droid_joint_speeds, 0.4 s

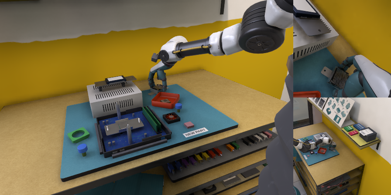R joints 13 45 55 35 -42 16, 422 -663 34, 0 0 -100, 82 -58 0, 64, tips 15 7 124, 24 86 125, 7 86 125, -10 40 66, -21 39 60. Torso joints 455. Base. Camera 233 118 356, 28 -86 -42, -96 -27 -7

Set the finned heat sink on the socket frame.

[-0.01, 0.00, 0.01, 0.00, 0.00, 0.01, 0.43, 0.000, 0.013, 0.000, 0.000, -0.014, 0.000, 0.000, -0.014, 0.000, 0.000, 0.000, 0.000, 0.000, 0.000, 0.000, 0.000, 0.000, 0.000, 0.000]
